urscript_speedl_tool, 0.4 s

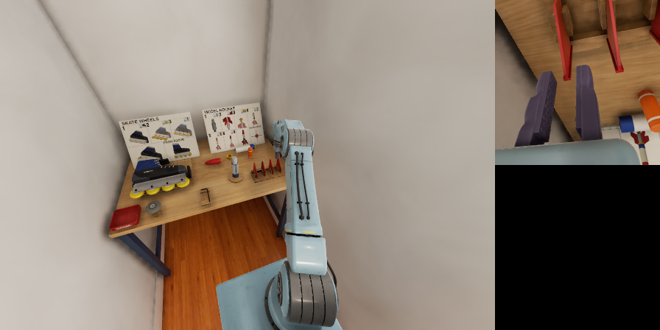R 180 629 768, 1 100 -1, -95 0 -32, 20. Camera 743, 0 67 74, 100 0 0

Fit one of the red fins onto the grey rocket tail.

speedl(in_tool([0.002, -0.025, 0.056, 0.00, 0.00, 0.00]), a=5)
rq_move(183)
